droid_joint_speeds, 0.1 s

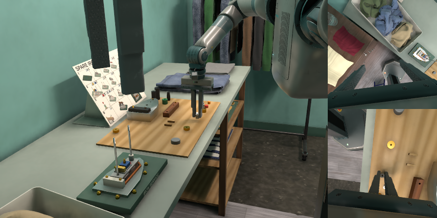R joints 83 83 -121 129 -117 61 -22, 347 -449 38, 1 0 -100, 96 -26 0, 15. L joints 133 75 -104 110 -69 112 -112, 444 479 470, 0 0 -100, 50 -86 0, 128. Torso joints 782. Base. Camera 338 871 565, 11 -93 -35, -99 -10 -4

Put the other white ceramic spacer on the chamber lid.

[0.12, -0.14, 0.19, 0.20, 0.16, 0.29, 0.24, 0.93, 0.00, 0.00, 0.00, -0.01, 0.00, 0.00, 0.00, 0.00, 0.000, 0.000, 0.000, 0.00]
